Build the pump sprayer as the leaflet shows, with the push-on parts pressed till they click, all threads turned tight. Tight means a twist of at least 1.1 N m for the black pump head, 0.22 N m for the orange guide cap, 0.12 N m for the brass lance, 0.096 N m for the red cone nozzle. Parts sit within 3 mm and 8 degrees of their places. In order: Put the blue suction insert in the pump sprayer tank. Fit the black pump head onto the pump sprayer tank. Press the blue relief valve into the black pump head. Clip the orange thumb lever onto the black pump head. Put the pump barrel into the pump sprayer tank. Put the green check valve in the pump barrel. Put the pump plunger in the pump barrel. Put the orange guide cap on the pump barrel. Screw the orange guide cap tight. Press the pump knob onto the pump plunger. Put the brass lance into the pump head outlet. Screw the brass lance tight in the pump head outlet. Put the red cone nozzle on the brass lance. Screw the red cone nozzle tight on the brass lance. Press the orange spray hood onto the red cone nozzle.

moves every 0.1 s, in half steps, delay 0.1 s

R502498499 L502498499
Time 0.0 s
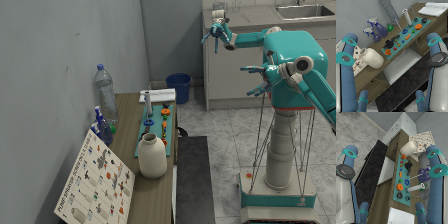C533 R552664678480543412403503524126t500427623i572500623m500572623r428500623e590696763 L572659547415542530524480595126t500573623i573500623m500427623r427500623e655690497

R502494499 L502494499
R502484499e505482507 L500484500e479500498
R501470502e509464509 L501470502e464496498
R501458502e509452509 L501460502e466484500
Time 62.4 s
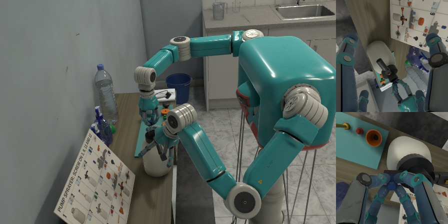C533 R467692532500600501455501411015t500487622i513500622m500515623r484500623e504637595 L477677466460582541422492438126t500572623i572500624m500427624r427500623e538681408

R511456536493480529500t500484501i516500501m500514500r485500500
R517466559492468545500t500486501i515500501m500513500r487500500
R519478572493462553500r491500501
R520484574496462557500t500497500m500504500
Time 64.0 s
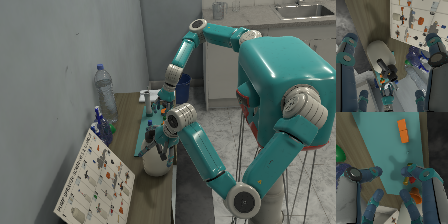C533 R475714588464593498544515411044t500471623i528500623m500528623r471500624e530635645 L478677466460582541422492438126t500572623i572500624m500427624r427500623e538681408

R504562548507472461500
R504554527503482476500
R504530512
hold
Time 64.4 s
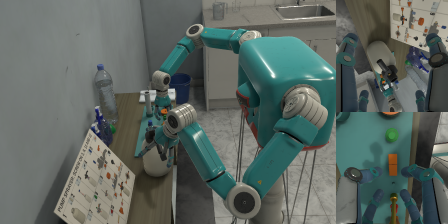C533 R477731600499600499567500426044t500471623i528500623m500528623r471500624e526641641 L477677466460582541422492438126t500572623i572500624m500427624r427500623e538681408

hold
hold
R502518499500498500500
R502538499
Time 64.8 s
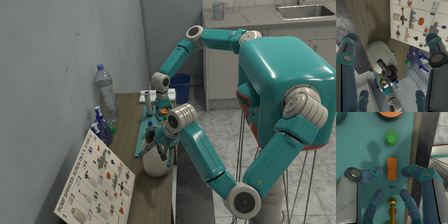C533 R477732601500600500568500426044t500471623i528500623m500528623r471500624e526642641 L477677466460582541422492438126t500572623i572500624m500427624r427500623e538681408

R503546500500498500500
R500540500t500503500i497500500m500497500r505500499
R501524502t500511500i489500500m500489500r512500499
hold
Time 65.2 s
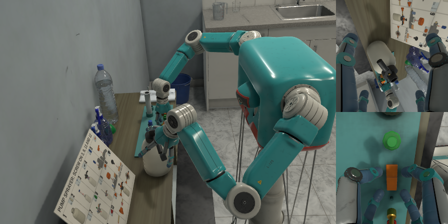C533 R477741601500600500569500427043t500472623i528500623m500528623r472500623e525647639 L477677466460582541422492438126t500572623i572500624m500427624r427500623e538681408

Rt500501499i497500499m500497499r504500499
Rt500504498i492500497m500492497r508500497
Rt500508496i487500494m500487494r514500494
Rt500511496i484500493m500484493r516500493
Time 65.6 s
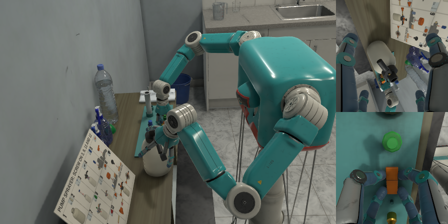C533 R477742601500600500569500427029t500478622i521500622m500521622r480500623e525648638 L477677466460582541422492438126t500572623i572500624m500427624r427500623e538681408

Ri486500494
Ri487500494r515500493
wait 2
R502474499e501478504
R503448498500502500500
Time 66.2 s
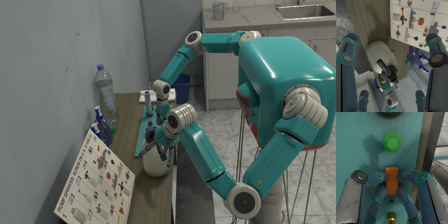C533 R477742601500600500569500427024t500481622i518500622m500519622r482500622e525648638 L477677466460582541422492438126t500572623i572500624m500427624r427500623e538681408

R502438489500510500500
R503438476500522500500 L503498500
R502438454500542500500
R502436437499560498500
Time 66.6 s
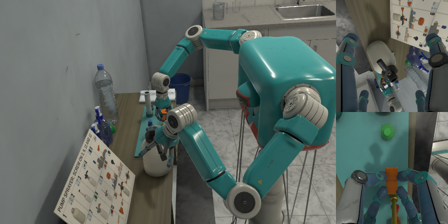C533 R477729597500600500559500420024t500481622i518500622m500519622r482500622e525641640 L477677466460582541422492438126t500572623i572500624m500427624r427500623e538681408

R502436426499570498500
R503436424500572497500e474476470
R503436424499572498500e470472465
R503436424499572498500
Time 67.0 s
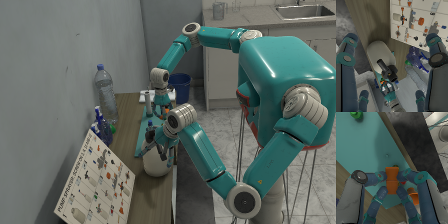C533 R477716581500600500512500401024t500481622i518500622m500519622r482500622e521636635 L477677466460582541422492438126t500572623i572500624m500427624r427500623e538681408

R505434423499570498500
R503430420499566498500
R505428416499562498500
R503428417500562500500
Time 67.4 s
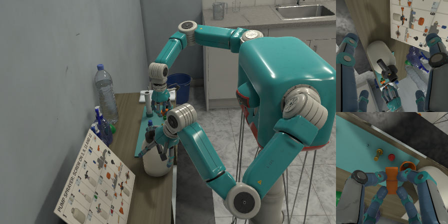C533 R477702564500600500463500407024t500481622i518500622m500519622r482500622e515630627 L477677466460582541422492438126t500572623i572500624m500427624r427500623e538681408

R503426417500562500500e475462440
R503428417499562498500
R502434413499564498500
R503444410499566498500
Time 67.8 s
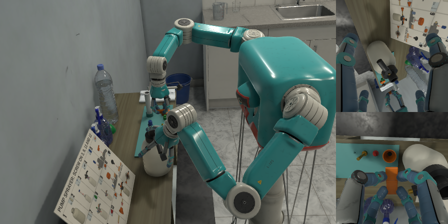C533 R478688549500600500429500429024t500481622i518500622m500519622r482500622e509623613 L477677466460582541422492438126t500572623i572500624m500427624r427500623e538681408

R502462413500568500500
R503482420500572500500
R503502424500572500500e491494428
R503516427498572501500e493500427
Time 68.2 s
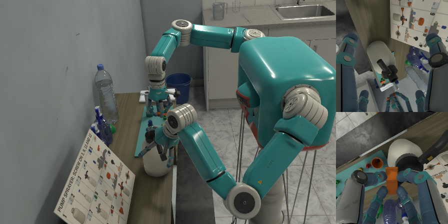C533 R478680530500600501404500473024t500481622i518500622m500519622r482500622e505619597 L477677466460582541422492438126t500572623i572500624m500427624r427500623e538681408

R503522427498572501500
R503526427498570501500
R501524436500562500500
R502520447500550500500
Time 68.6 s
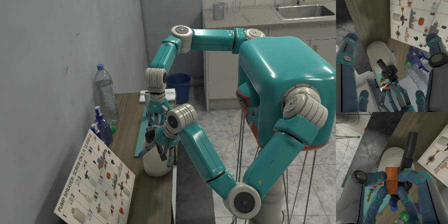C533 R479686512500600501405500532024t500481622i518500622m500519622r482500622e505621581 L477677466460582541422492438126t500572623i572500624m500427624r427500623e538681408

R502510472498528501500
R501500492498510501500i488501494m499486493r515501492
Ri488501494m499486493r515501492
Ri488501495m499486494r515501493
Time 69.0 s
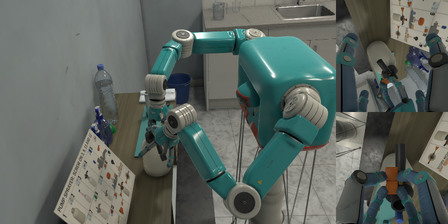C533 R479688507500600500413500548024t500481622i518500622m500519622r482500622e505623573 L477677466460582541422492438126t500572623i572500624m500427624r427500623e538681408

R500498500i488501494m499486493r514501493
R486502500i488501494m499486493r514501493
R472506502i487501494m499486493r514501493
R478508501i488502494m499486493r514502493
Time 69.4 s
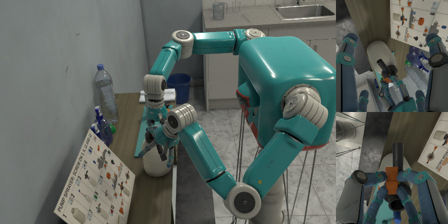C533 R476689507500600500412500548024t500481622i518500622m500519622r482500622e505624573 L477677466460582541422492438126t500572623i572500624m500427624r427500623e538681408

R493508500501500502500i488502494m499486493r514502493
R501508502i488502494m499487493r514502493
R503508500i488502494m499487493r514502493
R503510500i488502494m499487494r514502493
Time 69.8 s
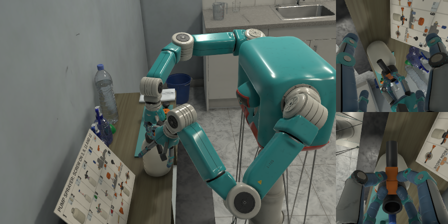C533 R474691507500600501412499548024t500481622i518500622m500519622r482500622e505626572 L477677466460582541422492438126t500572623i572500624m500427624r427500623e538681408

R503512500i488502494m499486494r514502493
Ri488502494m499486494r514502493
Ri487502494m499487494r514502493
Ri487502494m499487494r514502493
Ri487502494m499487494r514502493
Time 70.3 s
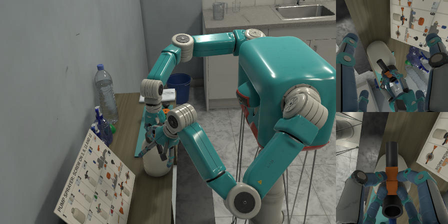C533 R474693507500600501412499548024t500481622i519500622m500519622r482500622e505627572 L477677466460582541422492438126t500572623i572500624m500427624r427500623e538681408

Rt500506497i490501496m499490496r511501495
Rt500502499i497501499m500496499r504501499
R503498500500498500500t500499500i501500500m500501500r499500500
Rt500498500i502500500m500502500r498500500
Rt500497500i503500500m500503500r497500500
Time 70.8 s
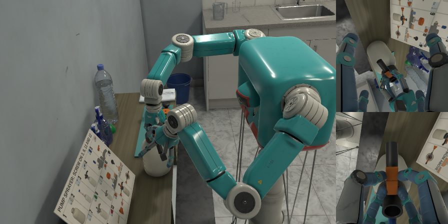C533 R474693507500600501412499548027t500480622i520500622m500521622r481500622e505627572 L477677466460582541422492438126t500572623i572500624m500427624r427500623e538681408

Rt500496500i504500500m500504500r496500500
R503496500t500493501i507500501m500507501r492500501
R502488499m500507501r492500501
R500478500m500504501r495500501
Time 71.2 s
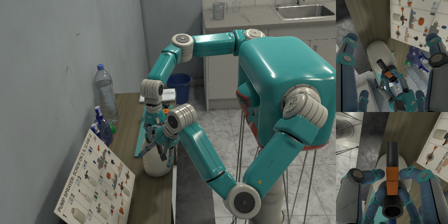C533 R474693507500600501412499548038t500474622i525500623m500525623r475500623e505627572 L477677466460582541422492438126t500572623i572500624m500427624r427500623e538681408

R500474500e503480500
R503474500r499500500
R503482500i501500500
R501492502t500503500i496500500m500496500r504500500
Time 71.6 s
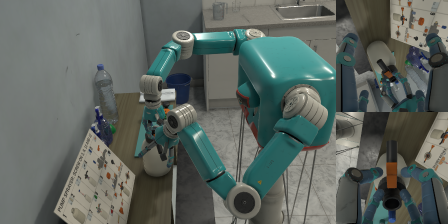C533 R474688507500600501412499547043t500472623i528500623m500528623r472500623e505624572 L477677466460582541422492438126t500572623i572500624m500427624r427500623e538681408

R501496504t500504500i495500500m500495500r505500500
R501498504t500504500m500495500
R501498504t500504500i495500500m500495500r505500500
R501498504t500504500i495500500m500495500r505500500
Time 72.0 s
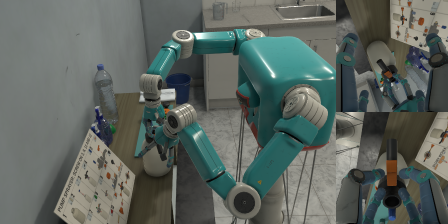C533 R474688508500600501412499548035t500476623i524500623m500524623r476500623e505623572 L477677466460582541422492438126t500572623i572500624m500427624r427500623e538681408

R501498504t500504500i495500500m500495500r505500500
R501498504t500504500i495500500m500495500r505500500
R501500504t500504500i495500500m500494500r505500500
Rt500504500i495500500m500494500r505500500
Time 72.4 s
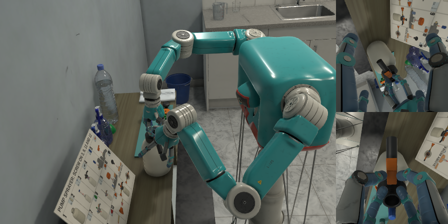C533 R474688509500600501412499548025t500481623i518500623m500519623r481500623e505623573 L477677466460582541422492438126t500572623i572500624m500427624r427500623e538681408

Rt500504501i495500500m500494500r505500500
Rt500504501i495500500m500494500r505500500
Rt500505500i494500500m500494500r506500500
Rt500506500i494500500m500494500r506500500
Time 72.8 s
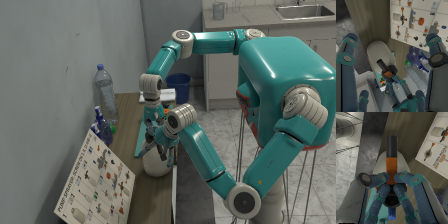C533 R474689509500600501412499548015t500485624i514500623m500513624r486500623e505624573 L477677466460582541422492438126t500572623i572500624m500427624r427500623e538681408

Rt500506500i494500500m500494500r506500500
Rt500506499i494500499m500493499r506500499
R503498500t500506499i494500499r506500499
R503502500t500506499r506500499
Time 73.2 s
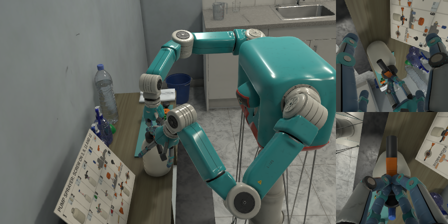C533 R474689509500600501412499548002t500492624i508500624m500507625r492500624e505624573 L477677466460582541422492438126t500572623i572500624m500427624r427500623e538681408

R503506500t500504498i493500497m500492496r507500497
R502510499t500505497i491500495m500490495r509500495
R502512499t500505497r509500495
R503516500i491500496
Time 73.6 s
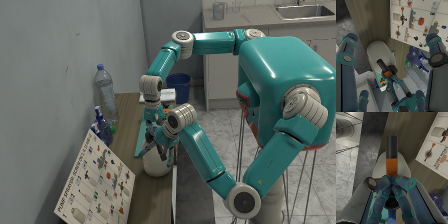C533 R474690509499600501412499548000t500493624i507500624m500506624r493500624e505624573 L477677466460582541422492438126t500572623i572500624m500427624r427500623e538681408

R501522502r508500496
R502528503
R502532503i492500496r507500496
Rm500492496
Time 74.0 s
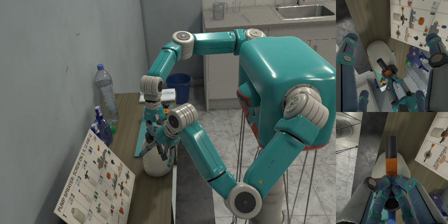C533 R474690508499600500412499548000t500493624i507500624m500506624r493500624e505625573 L478677466459582541422492438126t500572623i572500624m500427624r427500623e538681408

hold
Rt500516490i477500484m500476484r523500485
Rt500526480i464500467m500463467r536500468
Rt500531473i459500455m500459455r541500456
R502514503i459500456m500459456r540500457
R503498505500498497500t500529475i460500458m500460458r539500459
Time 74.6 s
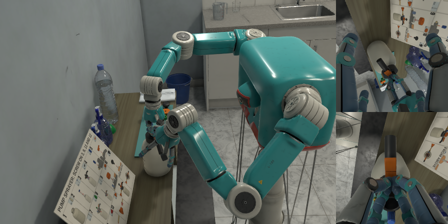C533 R473691508498600500412499548000t500495623i505500623m500505623r495500623e505625573 L478677466459582541422492438126t500572623i572500624m500427624r427500623e538681408

R503480515498500504500t500517485i472500474m500472474r528500475
R501468533495502513500t500492497i499500493m500498493r500500494
R497470566490506527500t500474501i526500500m500527500r474500500
R494484592485508538500i529500501m500529501r471500501e507460622
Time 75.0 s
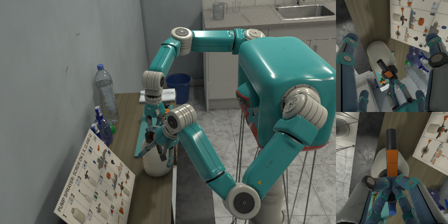C533 R473688512495600499412496548000t500494621i506500622m500506622r494500622e505622579 L477677466460582541422493438126t500572623i572500624m500427624r427500623e538681408

R491492606483508541500t500478503
R493494608481508543500t500489500
R494500607482508540500t500495500
R495502604484508536500
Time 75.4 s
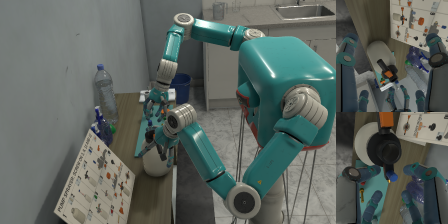C533 R469685536460591486421474556053t500466623i533500623m500533623r467500623e508616607 L477677466460582541422493438126t500572623i572500624m500427624r427500623e538681408

R492506603493508522500e543504589
R488508601506508508500
R485510601510510503500
R486516602510510500500
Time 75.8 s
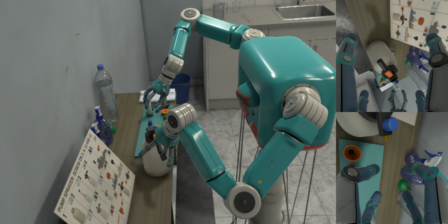C533 R466687558447584487429465561056t500465623i535500623m500534623r465500623e517616627 L477677466460582541422492438126t500572623i572500624m500427624r427500623e538681408

R487516604510510500500
R486516602508510501500e537500542
R485514601508510501500e536500538
R486514602509510499500e537500535
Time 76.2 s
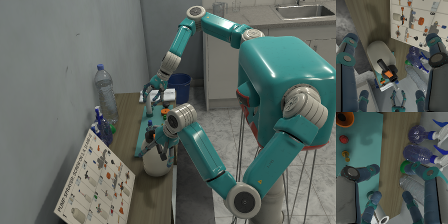C533 R463691581446584496434461564056t500465623i535500623m500534623r465500623e526617639 L477677466460582541422492438126t500572623i572500624m500427624r427500623e538681408

R486512605506510484500e531494527
R480506604500508468500
R479504605496508459500
R479506605496510456500
